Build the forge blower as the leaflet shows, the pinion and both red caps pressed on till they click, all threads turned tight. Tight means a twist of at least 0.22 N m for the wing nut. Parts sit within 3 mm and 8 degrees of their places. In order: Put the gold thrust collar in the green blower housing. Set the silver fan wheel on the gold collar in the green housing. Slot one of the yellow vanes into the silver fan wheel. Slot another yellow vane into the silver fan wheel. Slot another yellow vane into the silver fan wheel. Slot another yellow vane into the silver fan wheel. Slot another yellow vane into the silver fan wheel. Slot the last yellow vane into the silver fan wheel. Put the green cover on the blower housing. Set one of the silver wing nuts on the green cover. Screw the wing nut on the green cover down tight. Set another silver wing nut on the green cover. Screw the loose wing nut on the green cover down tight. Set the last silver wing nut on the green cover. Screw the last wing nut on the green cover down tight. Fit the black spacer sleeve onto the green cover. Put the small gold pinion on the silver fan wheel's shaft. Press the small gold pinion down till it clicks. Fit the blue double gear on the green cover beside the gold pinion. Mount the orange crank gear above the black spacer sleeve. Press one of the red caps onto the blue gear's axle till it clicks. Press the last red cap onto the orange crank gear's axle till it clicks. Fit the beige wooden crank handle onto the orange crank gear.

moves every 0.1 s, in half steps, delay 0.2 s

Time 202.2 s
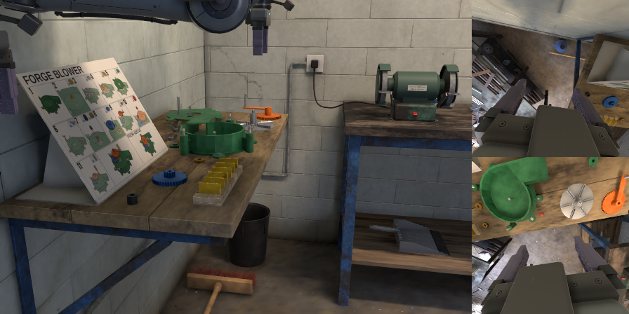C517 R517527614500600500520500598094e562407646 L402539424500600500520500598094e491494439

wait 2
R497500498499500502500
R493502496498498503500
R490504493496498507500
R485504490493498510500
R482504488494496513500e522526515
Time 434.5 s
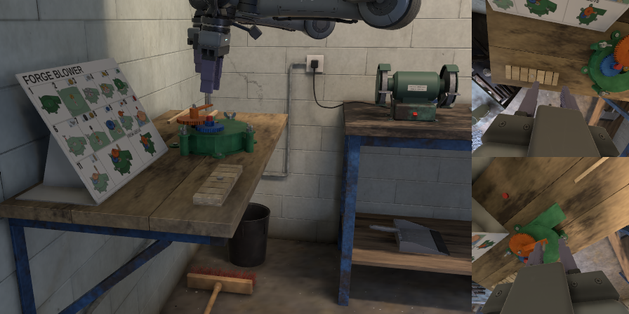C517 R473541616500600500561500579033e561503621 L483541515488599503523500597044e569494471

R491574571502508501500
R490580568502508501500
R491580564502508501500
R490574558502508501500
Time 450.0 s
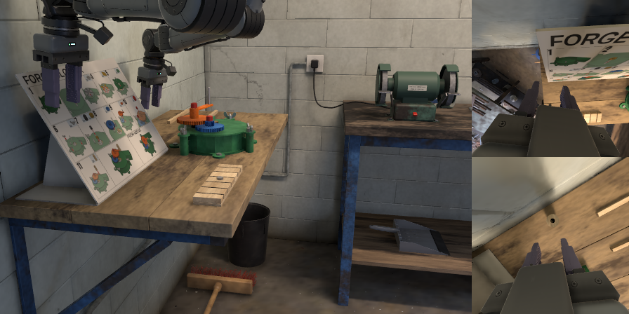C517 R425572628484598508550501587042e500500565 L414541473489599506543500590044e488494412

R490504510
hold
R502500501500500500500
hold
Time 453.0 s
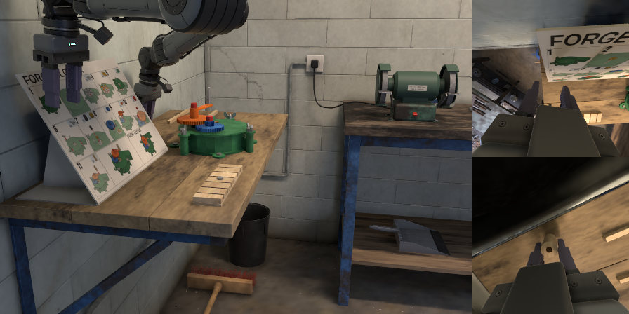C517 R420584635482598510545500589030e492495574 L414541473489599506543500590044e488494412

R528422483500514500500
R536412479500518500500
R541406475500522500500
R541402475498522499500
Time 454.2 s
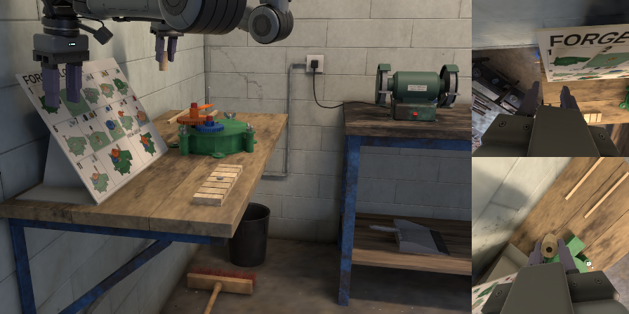C517 R443532621483597519578501563030e524504562 L414541473489599506543500590044e488494412

R588528449493546493500
R585544449495544494500
R579548455497540498500
R569546460498534499500
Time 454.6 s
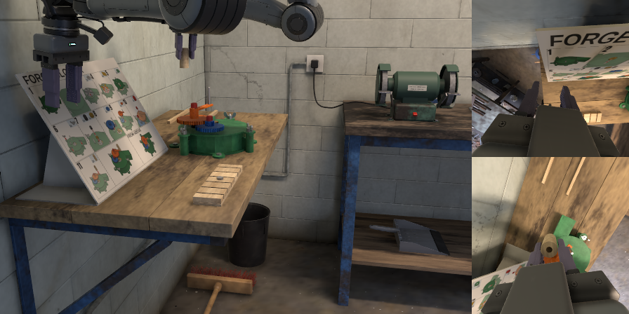C517 R461531610491597521594501535030e544501564 L414541473489599506543500590044e488494412

R549534470500524500500
R530520484500516500500
R513508492
hold
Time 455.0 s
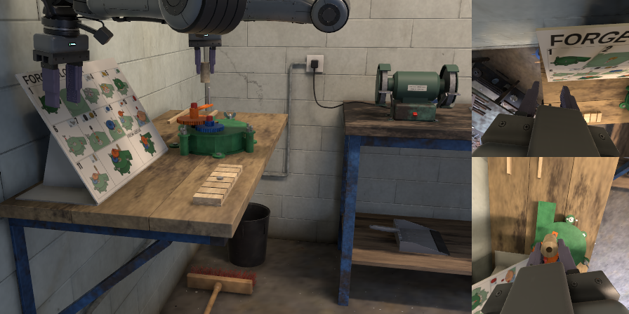C517 R476541602498598521600500510030e560496561 L414541473489599506543500590044e488494412

R500500500500500500500
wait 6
R500502500
R500504500
R500506500
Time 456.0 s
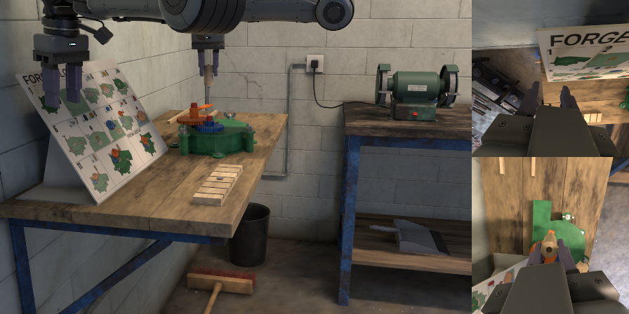C517 R478542600498598521600500506030e562495561 L414541473489599506543500590044e488494412

R500508500
R500510500
R500510500
R500508500
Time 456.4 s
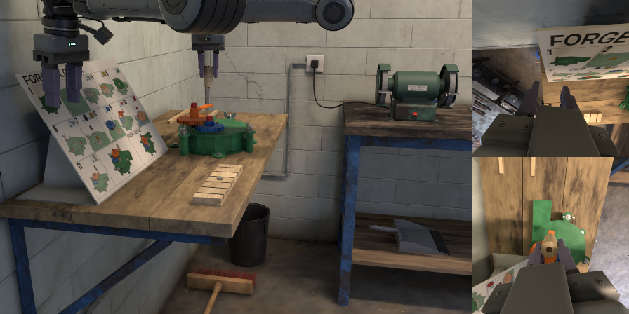C517 R477543600498598521600500506030e562495560 L414541473489599506543500590044e488494412

R500506500
R500504500
hold
hold
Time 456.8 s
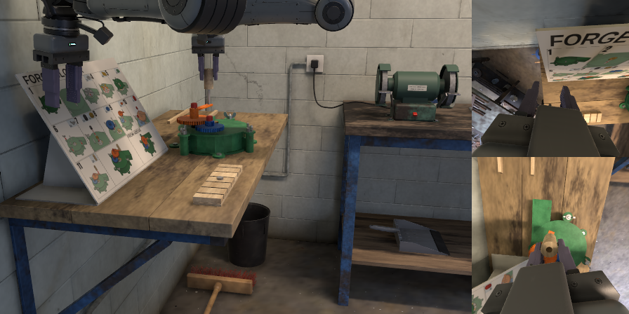C517 R477545600498598521600500506030e562495559 L414541473489599506543500590044e488494412

hold
R500508500
R500518500
R500530500
R500538500
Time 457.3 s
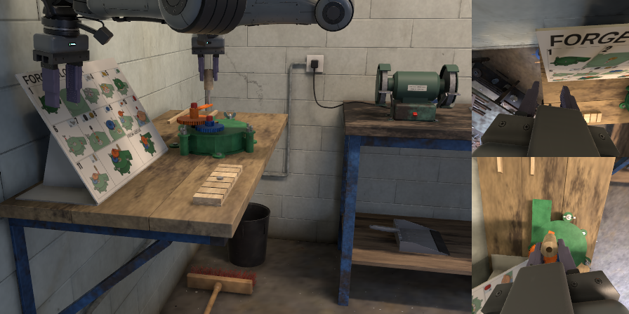C517 R477546601498598521600500506030e561495558 L414541473489599506543500590044e488494412

R500538500
R500534500
R500522500
R500512500
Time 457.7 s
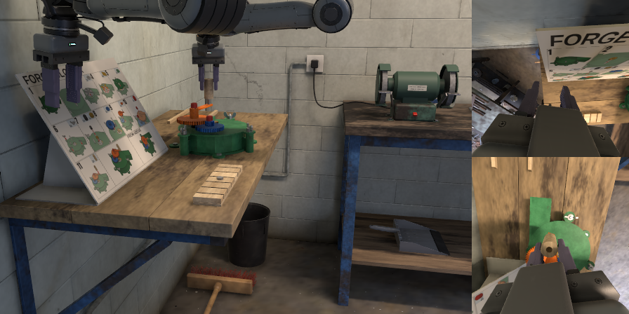C517 R477553601498598521600500506030e560497554 L414541473489599506543500590044e488494412

hold
hold
hold
R499500502
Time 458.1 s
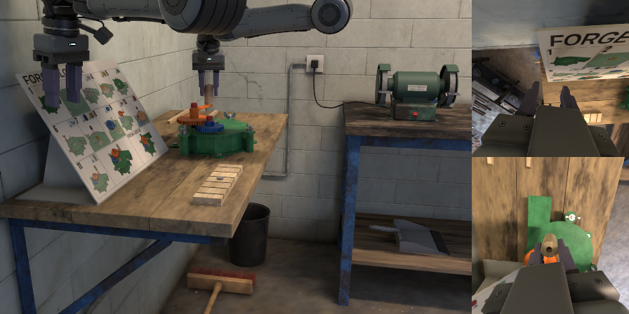C517 R477557601498598521600500506030e559497552 L414541473489599506543500590044e488494412

R496500502
R491500503
R488500504
R487498505
R487498505
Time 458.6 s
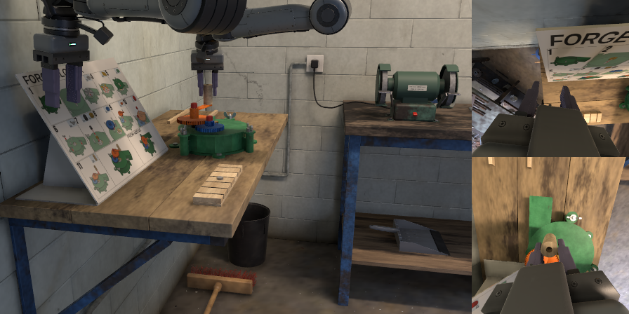C517 R476557601498598521600500506030e558497552 L414541473489599506543500590044e488494412

R485500504
R486500503
R491500503
R494500501
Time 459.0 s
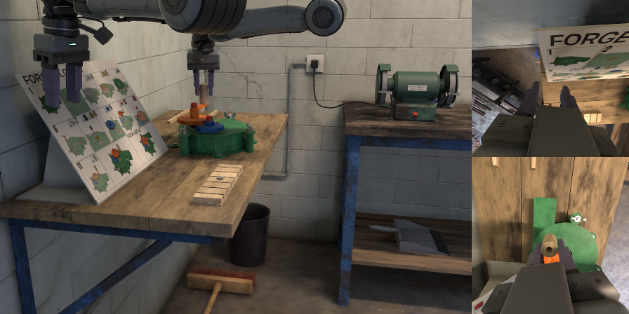C517 R473557602498598521600500506030e555498554 L414541473489599506543500590044e488494412

hold
hold
hold
hold
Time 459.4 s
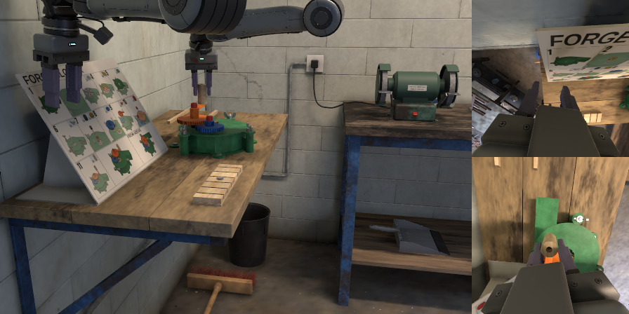C517 R472557602498598521600500506030e554499555 L414541473489599506543500590044e488494412

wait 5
R500500500501500498529
hold
R500500500500500500500
hold
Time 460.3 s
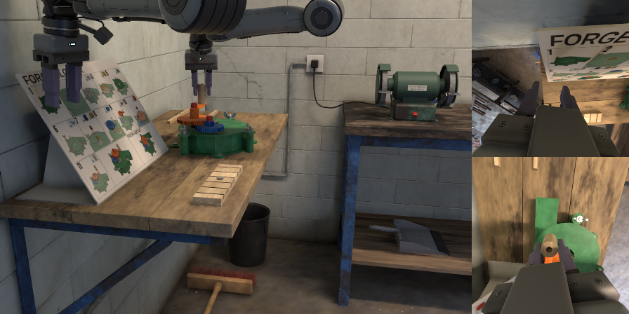C517 R472557602499598521600500506030e554499556 L414541473489599506543500590044e488494412

R500500500
hold
hold
hold
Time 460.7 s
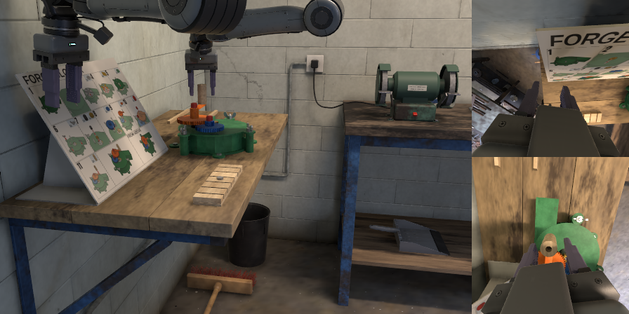C517 R472557602499598521600500506059e554499556 L414541473489599506543500590044e488494412

R500496500
R500490500
R500478500
R500464500
R500454493500498500500
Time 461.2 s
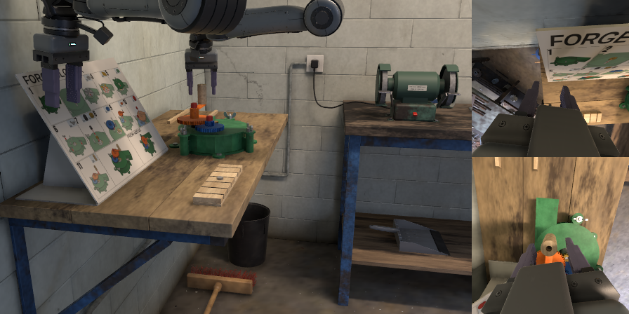C517 R472556602499598521600500506059e555499557 L414541473489599506543500590044e488494412

R499452480497494501500
R501460460494486498500
R502474436492478497500
R503486417489474498500
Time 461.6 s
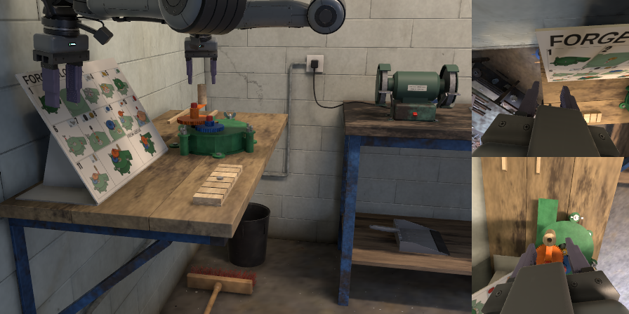C517 R472546600498598520600500508059e557497562 L414541473489599506543500590044e488494412

R502494405488468497500
R502500397486464495500
R503502396486464495500
R504502399487468494500
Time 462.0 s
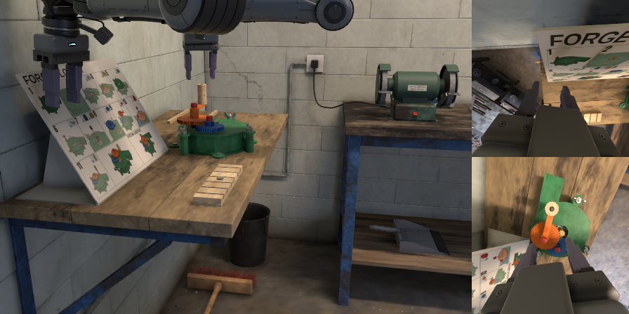C517 R472542583497599513596499528059e562495561 L414541473489599506543500590044e488494412

R505500411489472495500
R503500432491478496500e497502505
R503500453495484497500e494504505
R500500476497490498500e496504499
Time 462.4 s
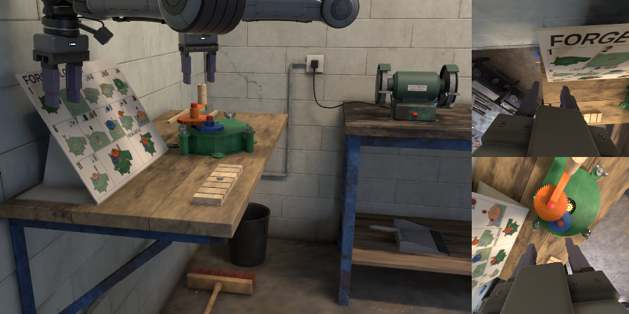C517 R473543562499600503586499551059e563494561 L414541473489599506543500590044e488494412

Re499502494
hold
hold
hold
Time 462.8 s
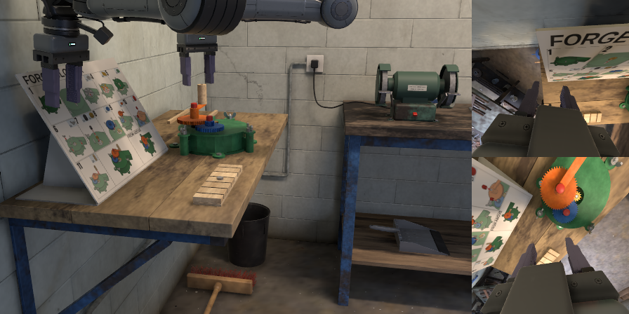C517 R473543555500600500582500558059e562495562 L414541473489599506543500590044e488494412

hold
hold
hold
hold
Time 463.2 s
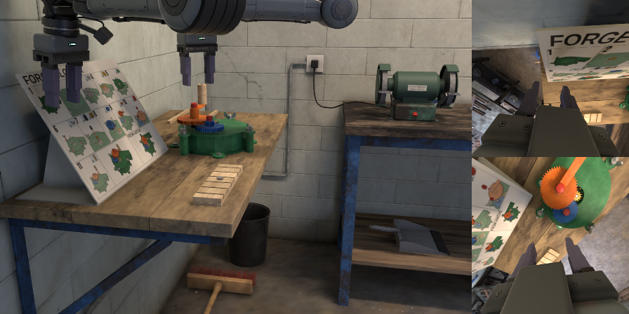C517 R473543555500600500582500558059e562495561 L414541473489599506543500590044e488494412

hold
hold
hold
hold
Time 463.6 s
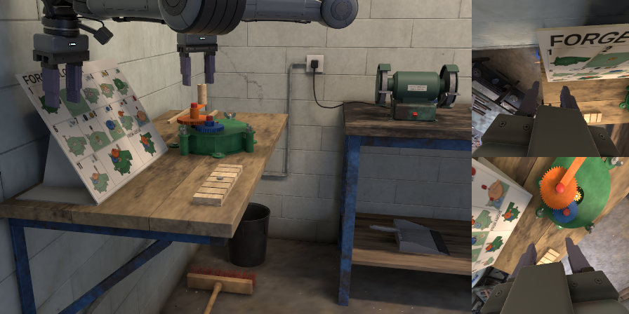C517 R473543555500600500582500558059e562495561 L414541473489599506543500590044e488494412

done
